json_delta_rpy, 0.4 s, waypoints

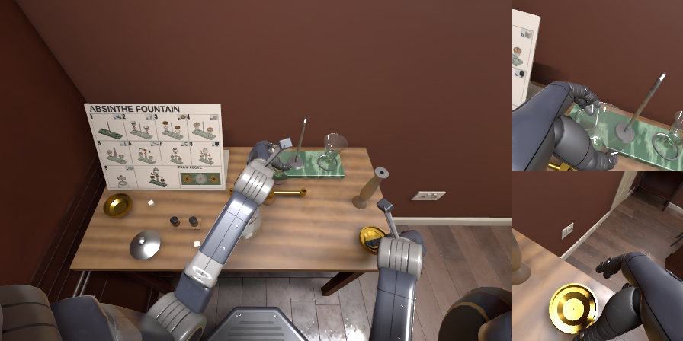R 337 -366 87, 33 6 -94, 17 -99 0, 95, tips 15 -8 124, 24 102 125, 6 102 125, -10 40 66, -21 39 60. L 550 -68 185, 39 -61 -69, -84 -53 0, 65, tips 15 -8 124, 23 -90 125, 6 -85 125, -10 -43 55, -22 -42 51. Base. Head 0 54. Camera 105 -1 734, 59 0 -81, 0 -100 0

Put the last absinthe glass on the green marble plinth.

{"right": {"position": {"x": 0.2, "y": 0.1, "z": -0.1}, "index": {"index_x": 0.0, "index_y": -0.1, "index_z": 0.0}, "middle": {"middle_x": 0.0, "middle_y": 0.2, "middle_z": 0.0}, "ring": {"ring_x": -0.1, "ring_y": 0.0, "ring_z": -0.1}, "little": {"little_x": -0.2, "little_y": 0.5, "little_z": -0.4}}, "left": {"position": {"x": 85.0, "y": 34.5, "z": -11.9}, "rotation": {"roll": -0.1, "pitch": -0.4, "yaw": 6.1}, "grip": 0.52, "thumb": {"thumb_x": 2.1, "thumb_y": -13.1, "thumb_z": -0.3}, "index": {"index_x": 0.0, "index_y": 7.9, "index_z": 0.9}, "middle": {"middle_x": 0.2, "middle_y": 2.2, "middle_z": 0.2}, "ring": {"ring_x": -0.1, "ring_y": -0.2, "ring_z": -0.1}, "little": {"little_x": 0.4, "little_y": -0.1, "little_z": 0.1}}, "base": {"forward": 0.0, "left": -0.1, "turn_left": 0.0}, "head": {"pan": 0.1, "tilt": 0.0}}
